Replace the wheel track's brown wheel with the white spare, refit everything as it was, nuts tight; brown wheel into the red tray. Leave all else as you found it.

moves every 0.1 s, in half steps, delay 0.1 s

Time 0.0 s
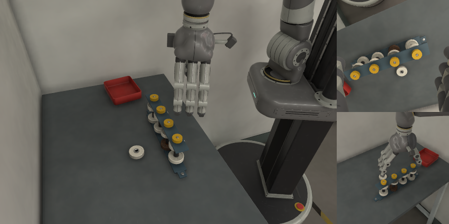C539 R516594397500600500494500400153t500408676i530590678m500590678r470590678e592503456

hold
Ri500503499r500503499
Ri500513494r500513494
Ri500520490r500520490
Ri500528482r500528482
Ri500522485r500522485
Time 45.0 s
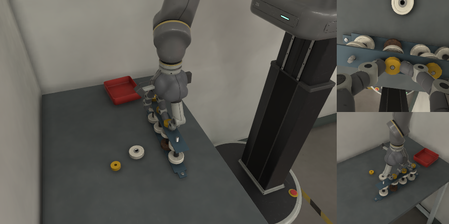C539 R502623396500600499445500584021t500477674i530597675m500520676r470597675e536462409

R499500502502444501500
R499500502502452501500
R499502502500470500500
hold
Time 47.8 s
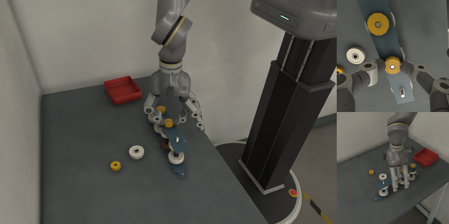C539 R502623396500600500599500512023t500476675i530595676m500521677r470595676e516468444

R501498503500406500500
R501498503500422500500
R502498501500442500500
R501498503500468500500
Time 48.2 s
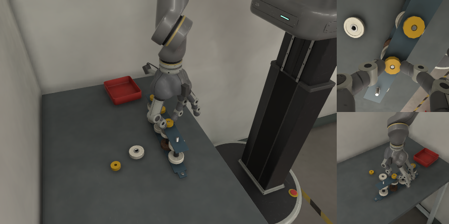C539 R502623396500600500564500577023t500476675i530595676m500521677r470595676e514471449

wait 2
Rt500508497m500488496
R501496503t500503499m500495499
Rt500499500m500501500
R500496500500504500500t500498500m500502500
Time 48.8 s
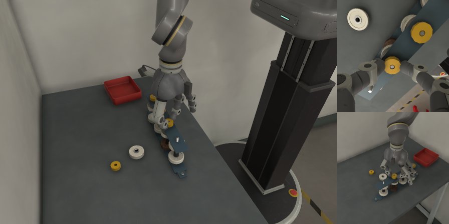C539 R502623396500600500557500582024t500474676i530595676m500521678r470595676e514471449

R500498500500524500500t500497500m500503500
R500500500500548500500t500497500m500504500
R500500500500574500500t500497500e515484471
R500500500500594500500
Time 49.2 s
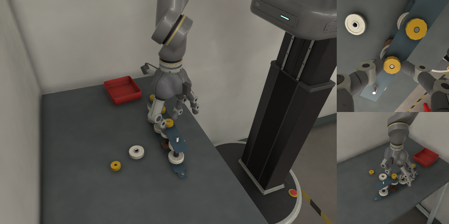C539 R502622396500600500576500565031t500471676i530595676m500525678r470595676e515469446

R501498498500602500500i500510495m500502500r500510495
R501500498500602500500t500499500i500517491m500502500r500517491
R500500500500604500500i500520488m500502500r500519489
R500500500500606500500i500516489r500516489
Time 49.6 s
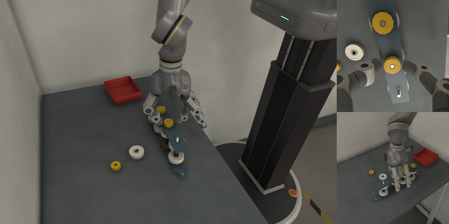C539 R502622396500600500600500502034t500470676i530602673m500527678r470603673e518466441

R501500498500606500500i500514489r500512491
R500500500500606500500i500510492r500510492
R498500499500608500500i500507495r500507494
R498500499500606500500m500501500
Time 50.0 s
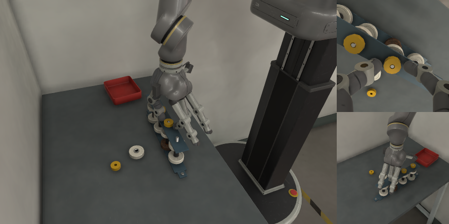C539 R502622396500600500562500421036t500469676i530622659m500528678r470622660e523463431

R500500500500606500500i500501499r500502498
R500500500500606500500
R499498502500606500500
R499498502500606500500i500501499
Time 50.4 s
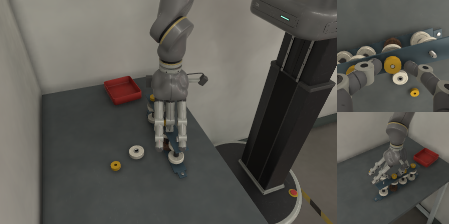C539 R502623396500600500494500400037t500469676i530624658m500529678r470624657e526462426

R500500500500606500500
R500500500500606500500
R500500500500606500500
R500500500500606500500
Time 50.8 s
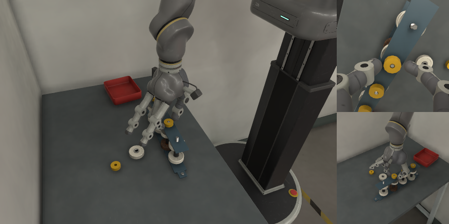C539 R502622396500600500416500446037t500469676i530625657m500529678r470624657e531461417

R502500501500606500500
R502500501500606500500
R502500501500606500500
R500502500500606500500
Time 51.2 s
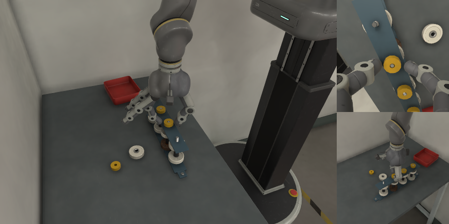C539 R502622396500600500403500526037t500469676i530625657m500529678r470624657e536462411

R500502500500606500500
R500500500500606500500
R502498501500606500500
R502500501500606500500
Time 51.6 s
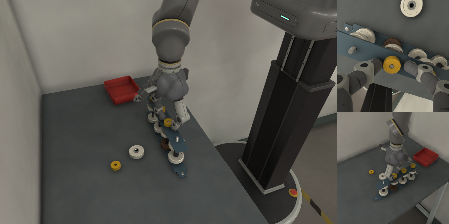C539 R502623396500600500454500589037t500469676i530625657m500529678r470624657e541463403

R502500501502604501500
R500500500502606501500
R501500498500606500500
R500500500500606500500
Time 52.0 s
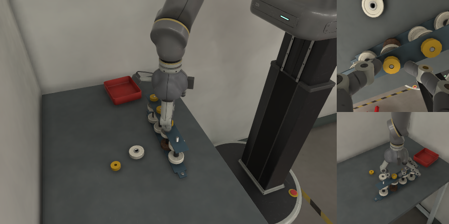C539 R502623396500600500535500594037t500469676i530625657m500529678r470624657e548466394

R502502501500606500500
R501500498500604500500
R501500498502586501500
R500500500502564501500
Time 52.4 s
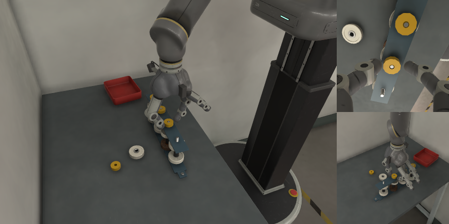C539 R502623396500600500592500540037t500469676i530625657m500529678r470624657e556471385

R499500502500536500500
R499500502500512500500
hold
hold
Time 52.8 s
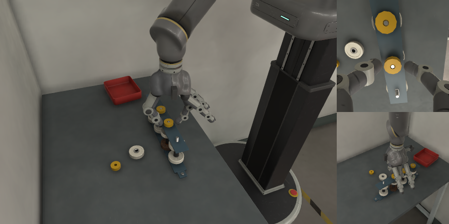C539 R502623396500600500599500517037t500469676i530625657m500529678r470624657e558473383

Rt500502500m500498500
Rt500505500m500496500
hold
Rt500505500m500496500
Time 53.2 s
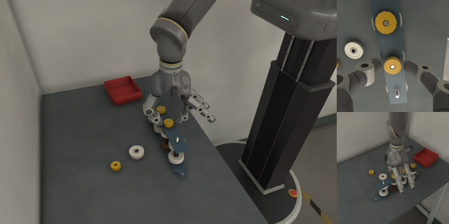C539 R502623396500600500598500518034t500471676i530625657m500528678r470624657e558473383

Rt500505500m500496500
Rt500501500m500496500
Rt500499500m500496500
Rt500504499i500498502m500495499r500499501
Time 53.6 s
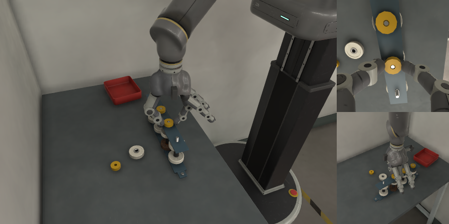C539 R502623396500600500598500518026t500474676i530625657m500523678r470624657e558473383

Rt500509497i500494505m500489496r500493506
Rt500513496i500493506m500485494
R500500500500498500500i500492506m500485494r500492506
R502500501500482500500t500513496i500492506m500484494r500492506
R502500501500458500500i500492506r500492506
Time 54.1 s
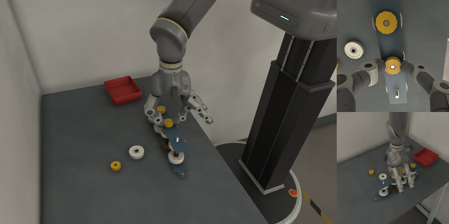C539 R502623396500600500597500524023t500476676i530616664m500521677r470615664e557472384

R502500501500430500500i500492505r500492505
R502500501500406500500t500512496i500492505r500492505
R502500501500394500500i500492505r500492505
R502500501501392498500i500492505r500492505
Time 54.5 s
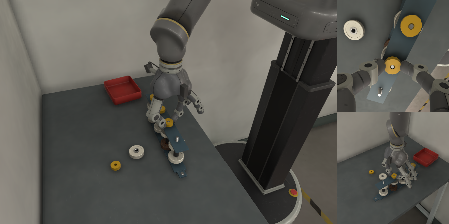C539 R502623396499600500562501579023t500476676i530607670m500521677r470606671e551468391

R502500501501392498500i500492505r500492505
R501500503500392500500i500492504r500494503
R501500503498392499500
R501500503498394499500
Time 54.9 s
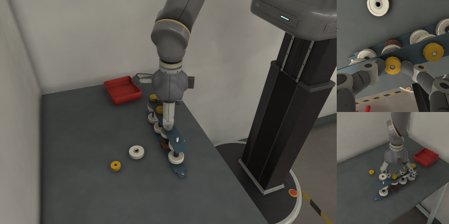C539 R502623396500600500483500599023t500476676i530597675m500521677r470598675e544464400

R501500503500394500500i500497501r500498501
R501500503500394500500
R501500503500392500500
R499500502500392500500
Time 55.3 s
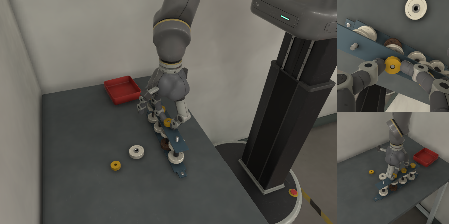C539 R502623396500600500416500554023t500476676i530595676m500521677r470596676e538462408

R499500502500394500500
R499500502500394500500
R499500502500392500500
R499500502500392500500
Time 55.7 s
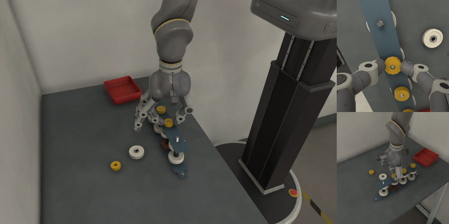C539 R502623396500600499403500474023t500476676i530594676m500522677r470596676e533461415

R500500500500394500500
R500500500500394500500
R500500500500392500500
R500500500500392500500
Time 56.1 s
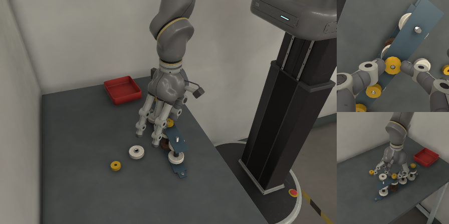C539 R502623396500600500454500411023t500476676i530594676m500522677r470596676e529462421

R500500500500394500500
R500500500500394500500
R500500500500394500500
R500500500500394500500
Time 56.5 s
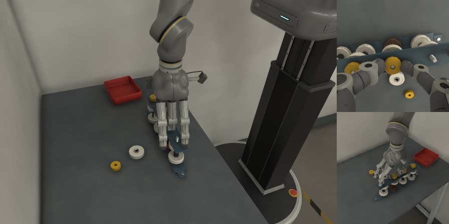C539 R502623396500600500534500406023t500476676i530594676m500521677r470596676e524463429

R500500500500394500500
R500500500500394500500
R502500501500394500500
R502500501500392500500
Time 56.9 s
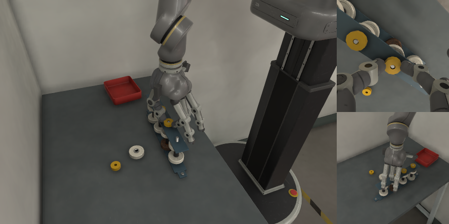C539 R502622396500600500592500462023t500476676i530594676m500522677r470596676e520465436

R502500501500394500500
R502500501500398500500
R502500501500398500500
R502500501498398499500e480518544
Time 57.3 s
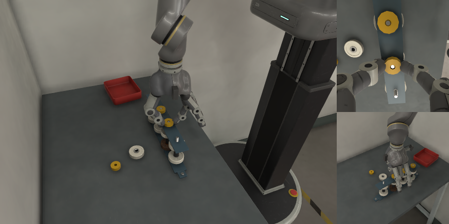C539 R502622396500600500595500531023t500476676i530594676m500521677r470596676e517467442

R502500501500410500500e478522548
R502500501500432500500
R502500501500458500500
R502498501500484500500
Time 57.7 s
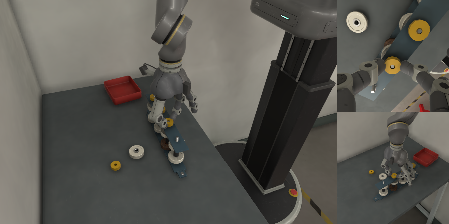C539 R502622396500600500558500582023t500476676i530594676m500521677r470596676e513471450

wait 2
Rt500509497m500489496
R502498501t500503499m500497499
Rt500499500m500501500
R502498501500504500500t500498500m500502500
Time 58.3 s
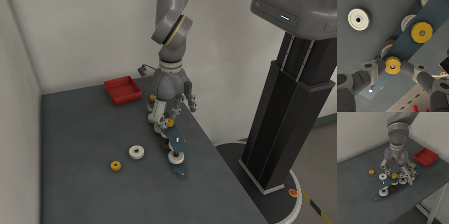C539 R502622396500600500557500582024t500475676i530594676m500522677r470596676e513471450

R502498501500524500500t500497500m500503500
R502498501500548500500t500495500i500502499m500504500r500502499
R502500501500572500500t500495499i500515492m500504500r500515492e515482467
R501500498500592500500i500520489m500504500r500520488
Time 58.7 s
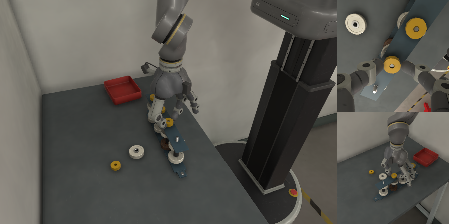C539 R502622396500600500571500570030t500472676i530595676m500525678r470596676e514470449

R499498497500602500500t500498500i500517490r500520487
R500500500500604500500i500515490r500515488
R500500500500604500500i500512491r500510492
R498500499500604500500r500506494
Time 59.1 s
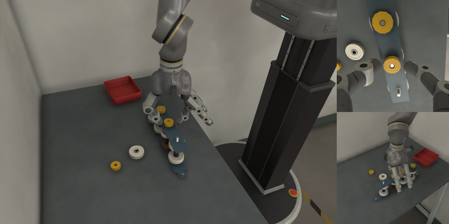C539 R502622396500600500600500492038t500468676i530617663m500529678r470619662e519465439

R500500500500606500500i500505496r500504497
R500500500500608500500t500501500
R500500500500606500500
R498500499500606500500i500501499
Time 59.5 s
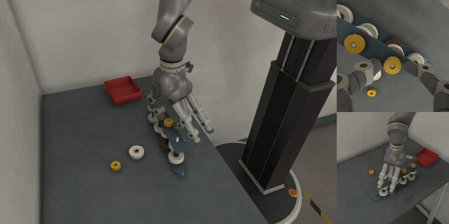C539 R502622396500600500562500421037t500468676i530624658m500529678r470625657e523463432

R500500500500606500500
R500500500498606499500
R500500500498606499500
R498498499500606500500
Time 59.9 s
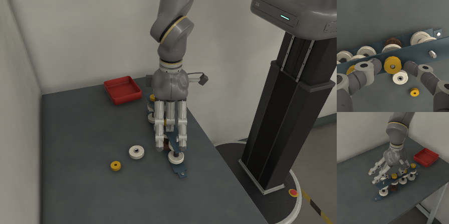C539 R502622396500600500494500400037t500469676i530623658m500529678r470625657e525462427

R500498500500606500500
R500500500500606500500
R501502503501606498500
R499500502500606500500
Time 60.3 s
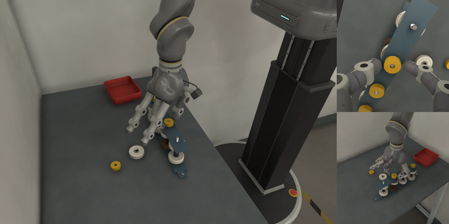C539 R502622396500600500416500446037t500469676i530623658m500529678r470625657e531461418

R499500502500606500500
R502500501500606500500
R502500501500606500500
R500500500500606500500
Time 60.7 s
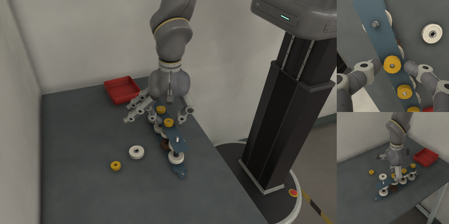C539 R502622396500600500403500526037t500469676i530623658m500529678r470625657e535461411

R500500500500606500500
R502500501500606500500
R502500501500606500500
R500500500500606500500
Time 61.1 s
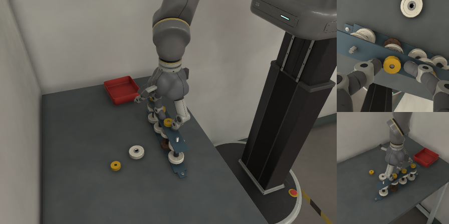C539 R502622396500600500445500584037t500469676i530623658m500529678r470625657e539462406

R501500498500606500500
R503500499500606500500
R502502501502606501500
R500500500502606501500
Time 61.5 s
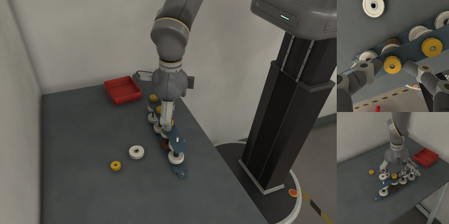C539 R502622396500600499535501594037t500469676i530623658m500529678r470625657e548465395

R501500498500604500500
R501500498500604500500
R501502503500588500500
R500500500500564500500
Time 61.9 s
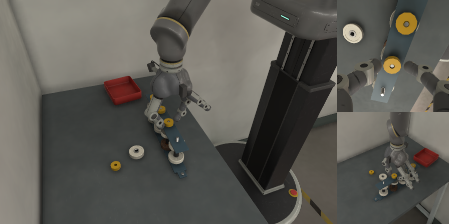C539 R502622396500600500592500540037t500469676i530623658m500529678r470625657e555470386

R500500500500536500500
R500500500500512500500
hold
hold
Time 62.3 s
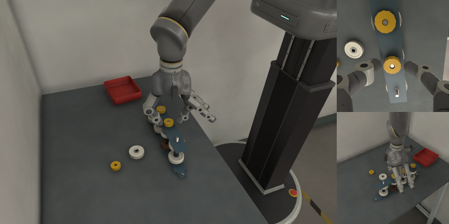C539 R502622396500600500598500517037t500469676i530623658m500529678r470625657e557472384

Rt500503500m500499501
Rt500505500m500496501
Rt500505500
Rt500505500m500494500
Rt500502500m500494500
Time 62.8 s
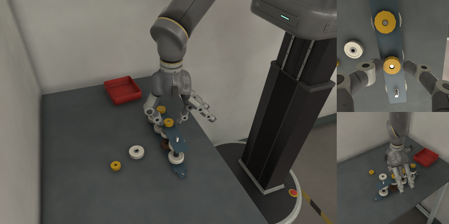C539 R502622396500600500598500518030t500473676i530623658m500526679r470625657e557472384

Rt500502499i500501499m500496498
Rt500506498i500498501m500492497r500497503
Rt500510496i500494505m500486494r500493506
Rt500511496i500492507m500485494r500492506
